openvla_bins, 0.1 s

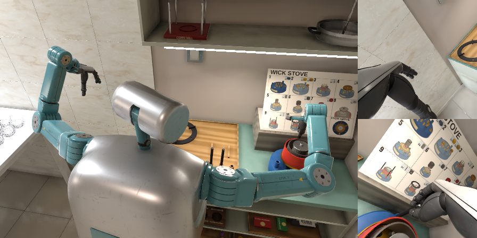R 561 58 1113, 8 77 64, 44 -60 67, 3, tips 16 37 124, 24 55 125, 6 55 126. L -412 -151 1142, 2 78 62, -32 59 -74, 96, tips 15 12 123, 21 -106 124, 4 -106 125. Base. Camera 940, -2 -78 -62

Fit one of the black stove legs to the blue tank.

128 128 128 128 128 128 0 128 128 128 128 128 128 128 128 128 128 128 128 128 128 128 255 128 128 128 128 128 128 128 128 128 128 128 128
